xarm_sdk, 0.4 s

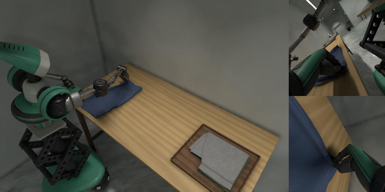R 720 -49 821, 38 -21 -90, 19 97 -14, 0, tips 15 39 124, 21 52 126, 6 51 126, -13 47 122, -28 49 110. L 300 65 817, -2 -47 -88, 2 88 -47, 0, tips 14 -41 125, 20 -54 126, 5 -52 126, -13 -47 122, -28 -49 109. Base. Camera -225 -1156 1930, 54 51 -67, 65 -75 -5
right.set_servo_cartesian([720.1, -48.9, 820.7, -171.1, 24.0, 172.6])
right.set_gripper_position(0)
right.move_thumb(14.7, 39.2, 124.4)
right.move_index(21.1, 52.3, 126.2)
right.move_middle(6.1, 51.4, 125.6)
right.move_ring(-12.9, 47.0, 121.6)
right.move_little(-27.9, 49.4, 109.5)
left.set_servo_cartesian([299.9, 65.3, 816.8, -152.0, -0.3, 178.6])
left.set_gripper_position(0)
left.move_thumb(14.1, -41.4, 125.1)
left.move_index(20.4, -54.3, 126.5)
left.move_middle(5.1, -52.1, 125.8)
left.move_ring(-12.8, -47.4, 121.5)
left.move_little(-27.9, -49.3, 109.5)
base.move(0.0, 0.0, 0.0)

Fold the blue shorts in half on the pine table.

right.set_servo_cartesian([720.5, -50.2, 819.5, -171.0, 24.0, 172.7])
right.set_gripper_position(5)
right.move_thumb(20.2, 76.2, 104.3)
right.move_index(18.9, 29.2, 114.9)
right.move_middle(4.8, 40.8, 119.1)
right.move_ring(-12.8, 47.0, 121.6)
right.move_little(-27.9, 49.3, 109.5)
left.set_servo_cartesian([299.3, 66.1, 815.4, -152.0, -0.3, 178.5])
left.move_thumb(19.8, -79.9, 104.6)
left.move_index(19.4, -31.5, 116.0)
left.move_middle(5.0, -40.7, 119.6)
left.move_ring(-12.7, -48.1, 121.9)
left.move_little(-27.8, -49.3, 109.5)
base.move(0.0, 0.1, 0.0)
